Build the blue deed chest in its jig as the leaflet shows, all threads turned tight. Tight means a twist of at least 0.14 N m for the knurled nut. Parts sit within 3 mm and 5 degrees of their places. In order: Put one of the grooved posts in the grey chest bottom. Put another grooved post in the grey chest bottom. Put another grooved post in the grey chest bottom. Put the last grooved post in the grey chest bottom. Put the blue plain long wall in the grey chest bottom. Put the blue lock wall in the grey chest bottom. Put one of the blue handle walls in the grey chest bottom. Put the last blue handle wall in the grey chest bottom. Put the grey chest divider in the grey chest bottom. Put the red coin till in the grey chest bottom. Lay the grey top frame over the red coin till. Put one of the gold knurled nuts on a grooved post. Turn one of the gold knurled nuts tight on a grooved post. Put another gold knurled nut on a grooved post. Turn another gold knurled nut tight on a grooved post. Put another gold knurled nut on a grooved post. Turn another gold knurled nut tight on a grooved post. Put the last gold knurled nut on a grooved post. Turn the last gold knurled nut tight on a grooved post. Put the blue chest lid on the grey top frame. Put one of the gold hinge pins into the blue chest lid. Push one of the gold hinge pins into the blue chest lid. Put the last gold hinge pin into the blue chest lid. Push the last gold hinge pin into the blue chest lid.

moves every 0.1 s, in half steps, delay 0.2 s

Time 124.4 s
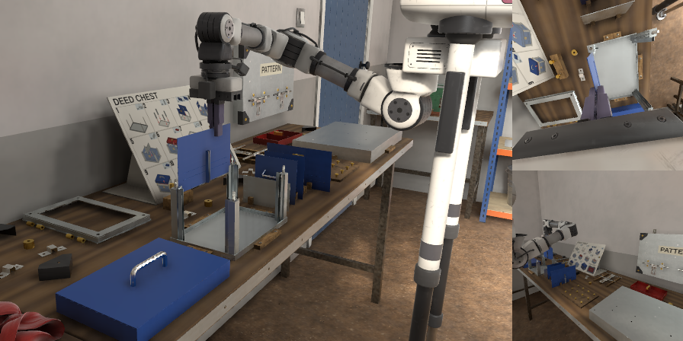C516 R484560519501600500588499452002e527515598

R500542500
R500566500e492526506
R502578499e492532509
R502580499e492536509
R500574500e492536506
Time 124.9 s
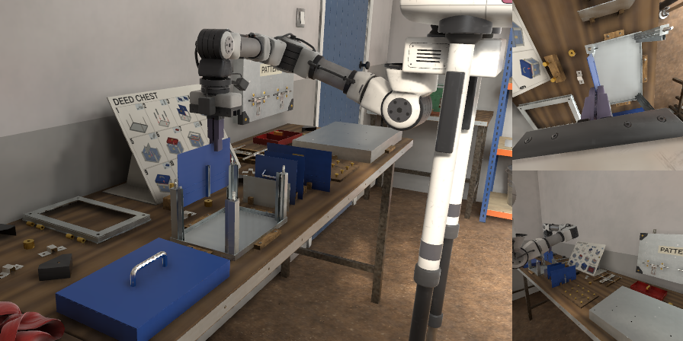C516 R484573519501600500587499452002e526520599

R500554500e495528507
R500534500e497514503
R502516499
hold
R500502500
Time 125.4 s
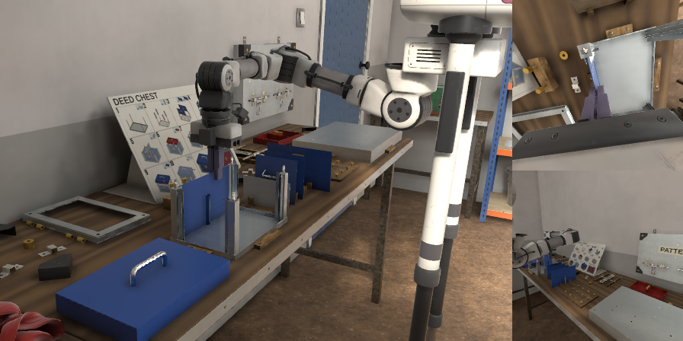C516 R484586519501600500587499451002e524526600

hold
R500500500
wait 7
R500500500500500500524
hold
hold
hold
hold
